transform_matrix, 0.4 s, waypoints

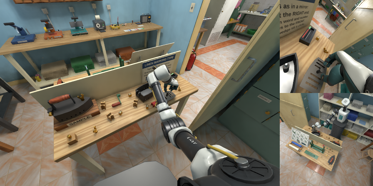R 543 -431 79, 0 0 -100, 14 -99 0, 29, tips 15 25 124, 24 69 125, 6 69 125, -10 40 66, -22 39 60. Base. Head -20 43. Camera 85 -33 618, 66 -25 -71, -34 -94 1
matrix: 0.990 0.143 0.000 0.543 0.143 -0.990 0.000 -0.431 0.000 -0.001 -1.000 0.079; gripper: 0.029; thumb: 0.015 0.025 0.124; index: 0.024 0.069 0.125; middle: 0.006 0.069 0.125; ring: -0.010 0.040 0.066; little: -0.022 0.039 0.060
base: 0.000 0.000 0.000
head: -0.352 0.758

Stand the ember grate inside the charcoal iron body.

matrix: 0.989 0.145 0.000 0.546 0.145 -0.989 0.000 -0.433 0.000 0.000 -1.000 0.045; thumb: 0.014 0.025 0.124; index: 0.023 0.069 0.125; ring: -0.010 0.040 0.067; little: -0.021 0.039 0.060
